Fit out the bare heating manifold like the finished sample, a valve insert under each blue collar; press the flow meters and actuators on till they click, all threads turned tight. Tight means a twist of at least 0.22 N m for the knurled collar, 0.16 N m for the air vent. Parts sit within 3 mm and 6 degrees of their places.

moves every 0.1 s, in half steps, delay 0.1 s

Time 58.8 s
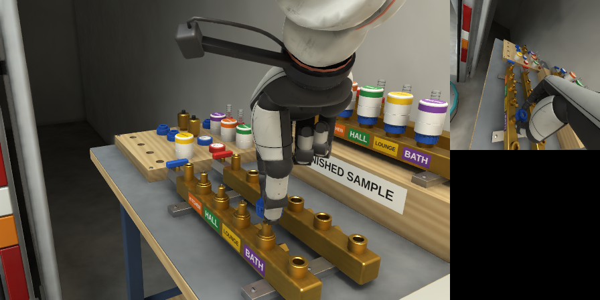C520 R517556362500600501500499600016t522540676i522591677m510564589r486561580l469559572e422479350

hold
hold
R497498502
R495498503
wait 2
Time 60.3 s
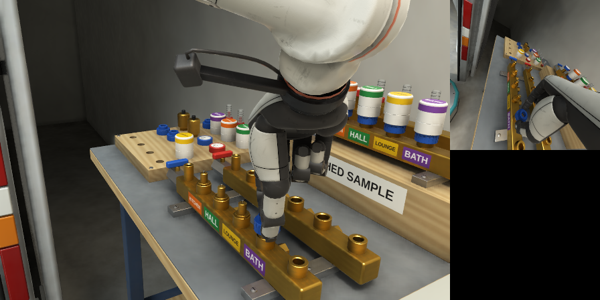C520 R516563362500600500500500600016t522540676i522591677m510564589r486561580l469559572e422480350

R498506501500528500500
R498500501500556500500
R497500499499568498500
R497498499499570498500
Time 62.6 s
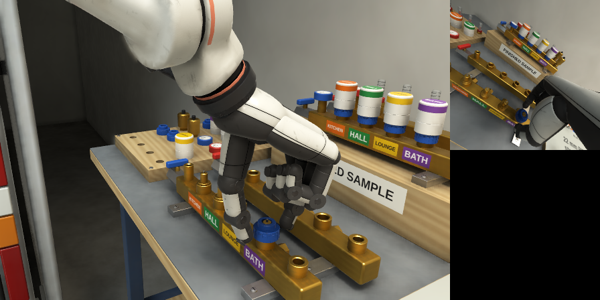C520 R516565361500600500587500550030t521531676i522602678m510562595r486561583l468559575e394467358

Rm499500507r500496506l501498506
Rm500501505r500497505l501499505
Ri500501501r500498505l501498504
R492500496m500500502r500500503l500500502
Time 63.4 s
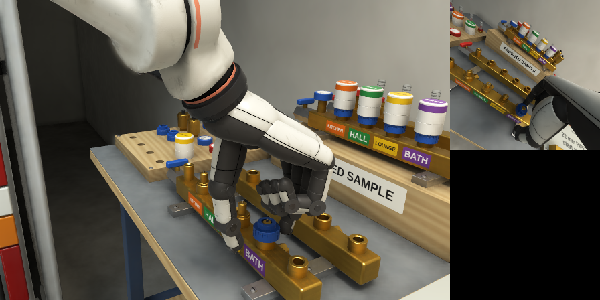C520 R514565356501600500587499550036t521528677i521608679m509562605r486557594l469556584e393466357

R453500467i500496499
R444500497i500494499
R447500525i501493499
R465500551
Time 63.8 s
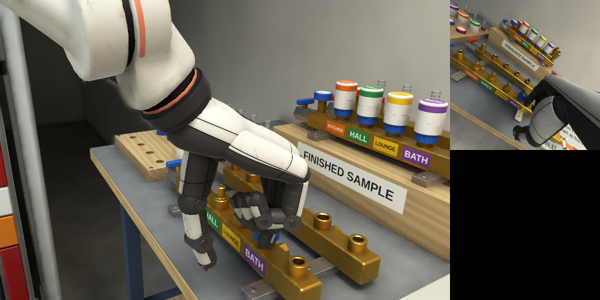C520 R505565351501600500587499549034t521527677i520604678m509561605r486557594l469556584e387465357

R490502563
R520502554
R542502537i500504501
R552500505i499505501
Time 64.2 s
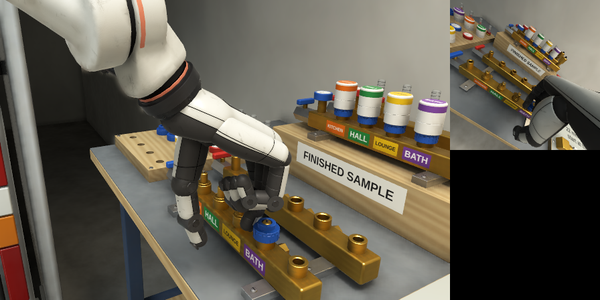C520 R504565362500600500587500550032t521527677i522600677m509561605r486557594l469556584e382464359

R550498478500500500500i499507501
R534498450i498505500
R511498439
R481498448
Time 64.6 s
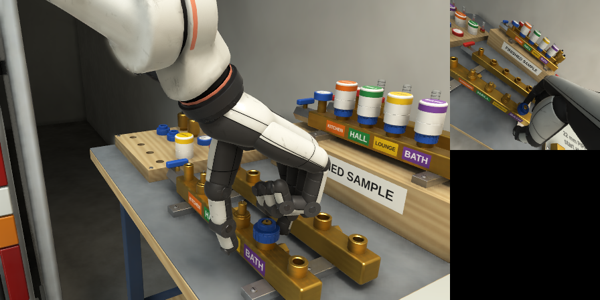C520 R513565355500600500586500550038t521527677i521611678m509562605r486557594l469556584e392466357

R457498466i500494499
R444498497i500493500
R444500524i501492500
R464500549
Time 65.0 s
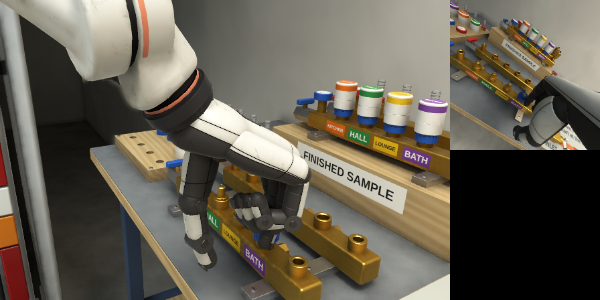C520 R505565351501600500587499549035t521527677i520606678m509561605r486557594l469556584e387465357

R490500563
R522500553i501502500
R541502535i500504500
R551500504i500505500
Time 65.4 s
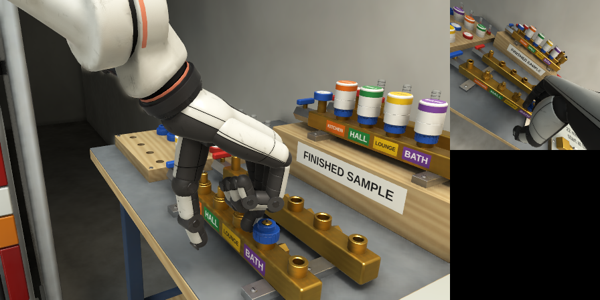C520 R504565362500600500587500550032t521527677i522601678m509561605r486557594l469556584e383464359

R549500476
R534498450i498505501
R510500440
R481500448
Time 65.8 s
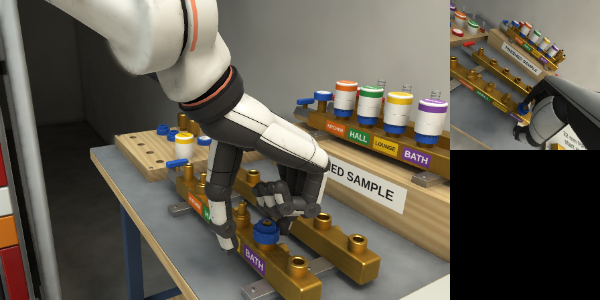C520 R513565357500600500586500550038t521527677i521611679m509562605r486557594l469556584e392466357

R457500466i499493499
R444498497i500493499
R444498524i501492499
R464498549
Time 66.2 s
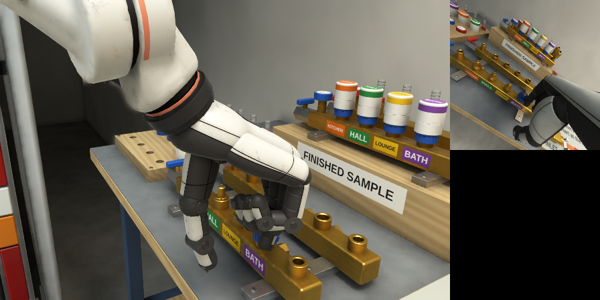C520 R505566351501600500587499549035t521527677i520605678m509561605r486557594l469556584e387465357

R489498561i501498500
R519502552i501502501
R541502535i500504501
R551500504i500506501
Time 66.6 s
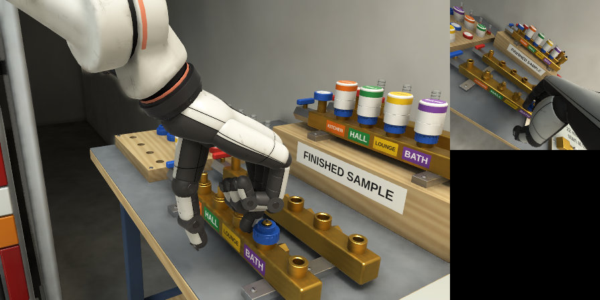C520 R506566362500600500587500550032t521527677i522600678m509561605r486557594l469556584e385465359

R548500482i499506501
R532500476i498506500
R511500485
hold
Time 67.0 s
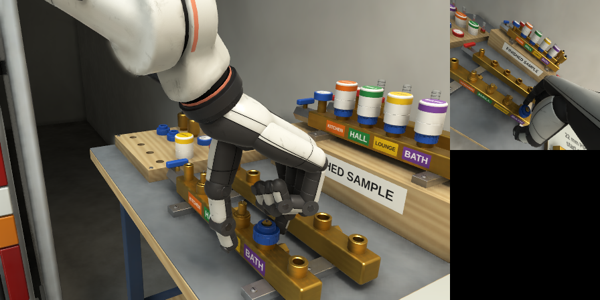C520 R513566360499600500586500550036t521527677i522608678m509562605r486557594l469556584e392466358

Ri499497500
R497498495
R499496474i499495500
R497496453
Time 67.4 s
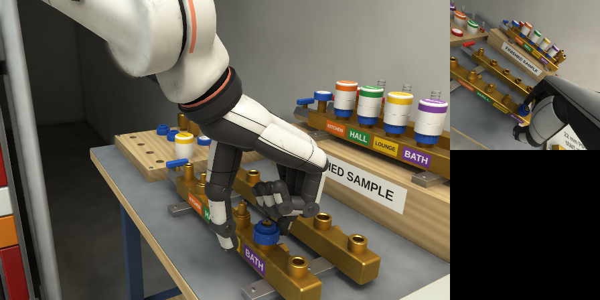C520 R512566359500600500587500550037t521527677i521610679m509562605r486557594l469556584e392466358

R479498451i500492499
R457498466
R444498497i501492499
R445498523i502493499
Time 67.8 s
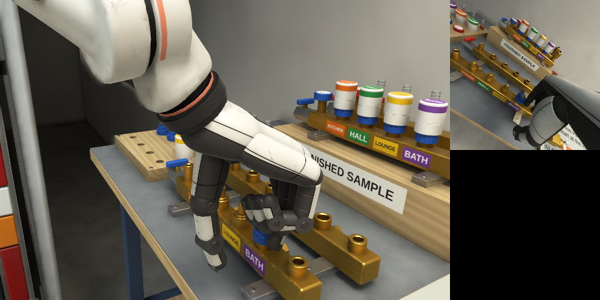C520 R508566350501600500587499549035t521527677i520607678m509561605r486557594l469556584e390466357

R464500549
R490500560
R520502550i500502501
R539500532i499505501
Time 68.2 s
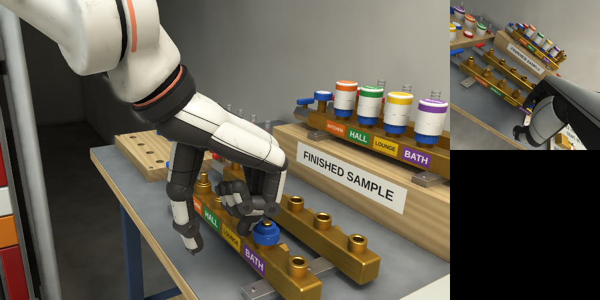C520 R502566360500600500587500550032t521527677i522600677m509561605r486557594l469556584e382464359

R550500502i499504501
R549498476i499507501
R534498450i498505500
R509498438
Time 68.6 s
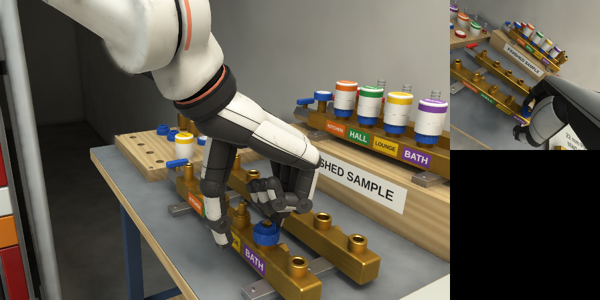C520 R512566360499600500586501550036t521527677i522609679m509562605r486557594l469556584e390466358

R480498446
R456498465i500494500
R446498496i500493500
R444500524i501492500
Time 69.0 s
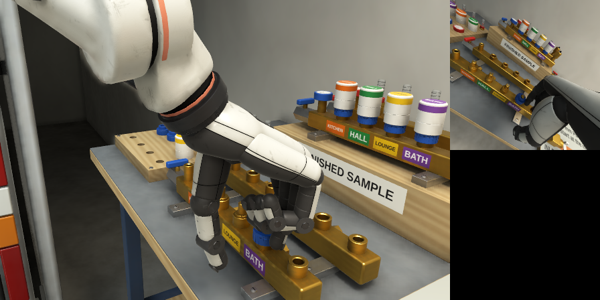C520 R506566350501600500587499549036t521527677i519608678m509561605r486557594l469556584e387465357

R465500555
R492500576i502499500
R521500563i501504500
R540500538i500506500
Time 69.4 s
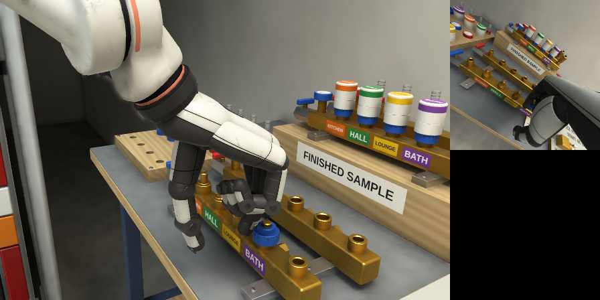C520 R503566362500600500587500549033t521527677i522601678m509561605r486557594l469556584e382464359

R547500497
R542500462
R523498438
R504498424i499498500
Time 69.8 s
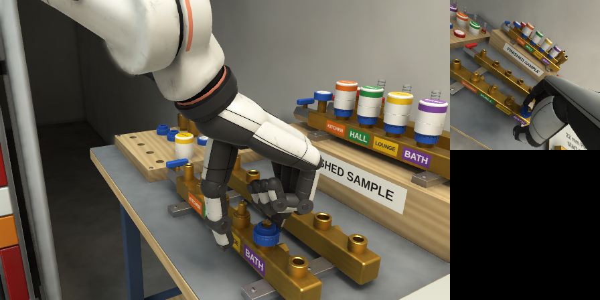C520 R512566360499600500587500550036t521527677i522609678m509562605r486557594l469556584e391466358

R476500437i499493500
R454498461i500492500
R445496501i500498500
R452498536
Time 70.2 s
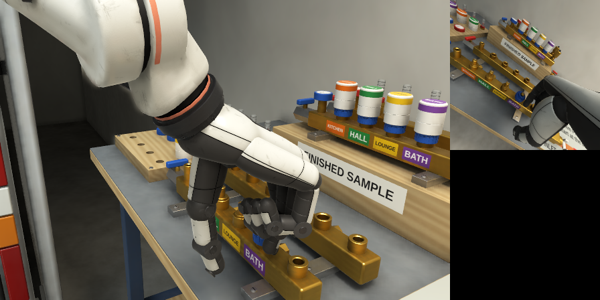C520 R507566349500600501587499550034t521527677i521605678m509561605r486557594l469556584e390466356

R473500563
R496502576i500502500
R523502565i500507501
R542500537
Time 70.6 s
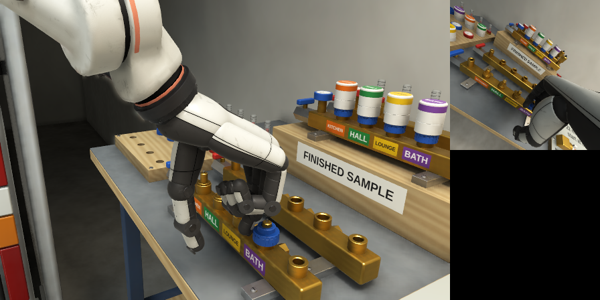C520 R503566362500600500587500550034t521527677i522603678m509562605r486557594l469556584e382464359

R548500496i500501500
R542500462
R523498438
R502498426i499497500
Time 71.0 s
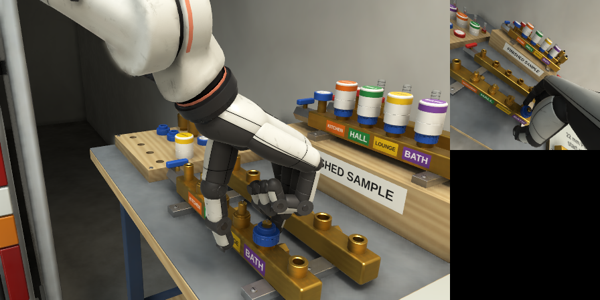C520 R512566360499600500586501550037t521527677i522610678m509562605r486557594l469556584e391466358

R476498437i499493500
R455498463i500491499
R449496503
R453498537i500499500
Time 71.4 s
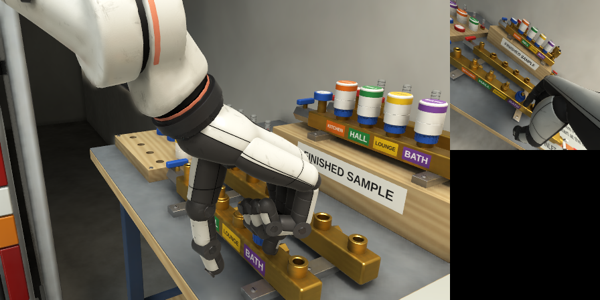C520 R507566349500600501587499550034t521527677i521604678m509561605r486557594l469556584e390466356

R473500563i500501500
R496502576
R523502562i500507501
R542500537t501502500i500502501
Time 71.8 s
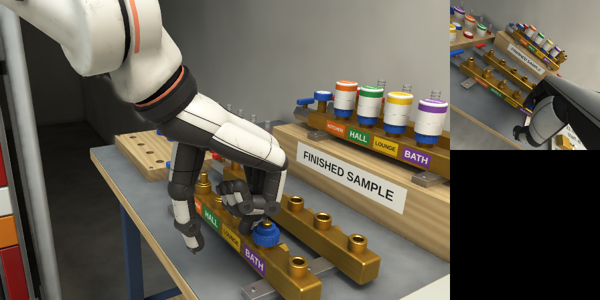C520 R503566361500600500587500550034t521527677i522603678m509562605r486557594l469556584e382464359

R549498498t500506499i500494500m500500499r500500499l501500499
R547498470t501512498i501487498m500500496r500500496l501501497
R535500476t500501500i500499500m500500501r500501500l500500501
R527498486t501506499i499493498m500500499r500501499l500500499
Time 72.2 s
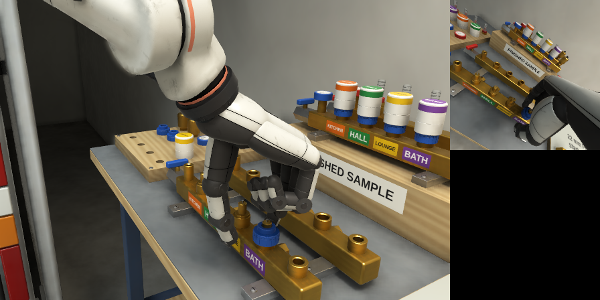C520 R513566362499600500586500551024t522536676i523600678m509561603r486557592l470556583e393466358

R518498498t501513497i500484496m500500496r500501497l500500497
R509498503t502525494i503474493l501501496
R504498502499502498500t502522494i503476493m500500495r500500496l501501496
R500496500499504498500t501524493i503475493m500500496r500500496l501501497
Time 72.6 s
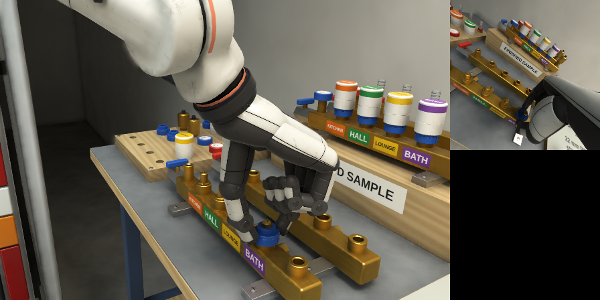C520 R516566361500600500587500550014t523542675i523593676m509561599r486558589l470557580e395467357

R498498501500504500500t501525493m500500496r499501496l501501497
R498498501500506500500t501526492i503475492m500500496r499501496l500501497
R500498500502510499500i503474492m500500496r500501496l500501497
R500498500502516499500t502527492m500501496r500501496l500501497
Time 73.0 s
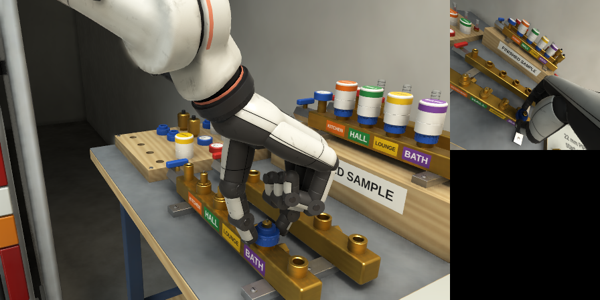C520 R516566361500600500589500546013t522542675i522592677m509562594r486558584l470558576e394467358

R499500498500526500500
R497500499497534499500t503527491m500502498r499502498l500501498
R497500499497538499500
R499500498497538499500
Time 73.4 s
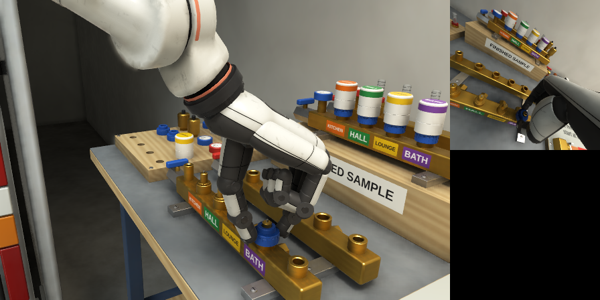C520 R516566362500600501596500527013t518542675i522591677m509563590r486560580l469559573e390466359

R499500498498538501500t508526492m500500499r500501499
R499500498498538501500
R498500497497538499500
R498500497497536499500t511527492i504476492
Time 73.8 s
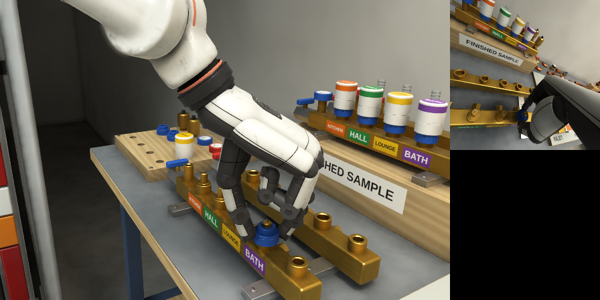C520 R516566362500600500600500496013t516543675i522591677m509564589r486561580l469560572e386465361

R496500498500528500500
R498500497500520500500
R499500498498516501500t513526491
R499498498500500500500
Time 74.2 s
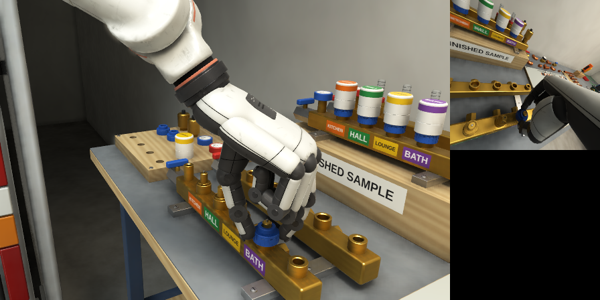C520 R516566362500600501598500482013t515543675i525591677m509564589r486561580l469560572e386465361

Rt514527491i501476491
R499498498
Rt514527491
hold
Rt514526492i502477493
Rt507513497i501489497
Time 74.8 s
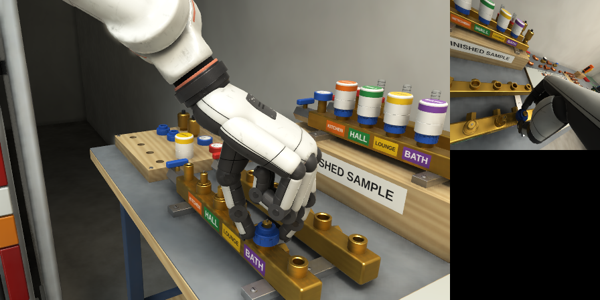C520 R516566362500600501599500485013t517543675i523591677m509564589r486561580l469560572e386465361

Rt499500500i501500500
Rt499499500i500501500
Rt500499500i500501500
Rt501498500i500501500
Rt501497500i500503500
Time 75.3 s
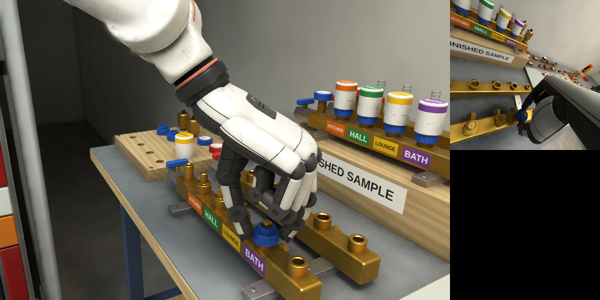C520 R516566362500600501599500484017t516540675i523593678m509564589r486561580l469560572e386465361

Rt503493500i499506500m500499507r500500504l500499502
Rt503494501i498506500m500497510r500499506l501497507
Rt503496501i498503500m500498511r500495507l501498505
Rt502499501m500500508r500497507l501498507
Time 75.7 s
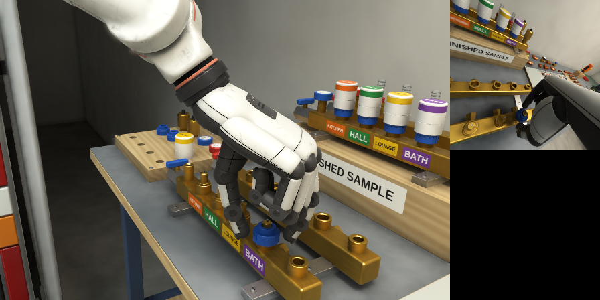C520 R516566362500600501599500483025t518534676i523599678m509562596r486560583l469558575e386465361

R498488501t502500500m500500503r500501505l501499506
R498472501498500501500m500501503r500501505l501499505
R498458511498496501500t501500500m500501503
R495454528500492500500l500500501
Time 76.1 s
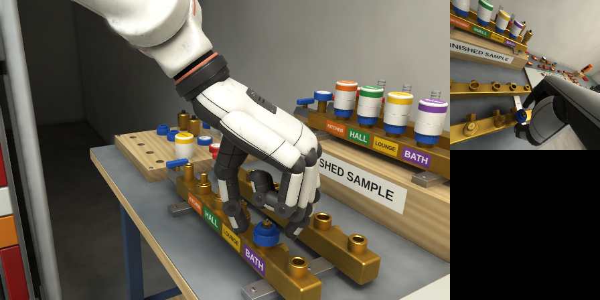C520 R516563362500600501599500483026t521533676i522600678m509561603r486559591l470556583e385465362

R491460554500486500500r500499501l500500501
R488468581500480500500r500499501
R485476598500476500500
R484484603500474500500
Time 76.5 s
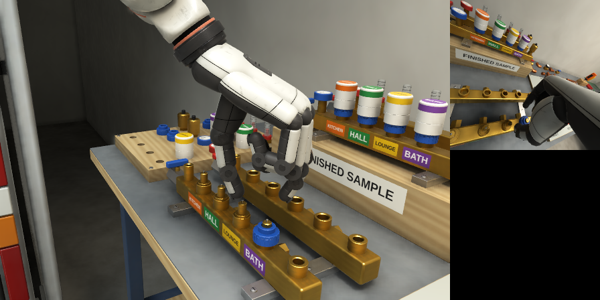C520 R514555373500600500600500493027t521533676i522600678m509562605r486557594l469556585e381464362

R484492608501474502500
R486494607503474501500
R485496605503474501500
R483500606503474501500
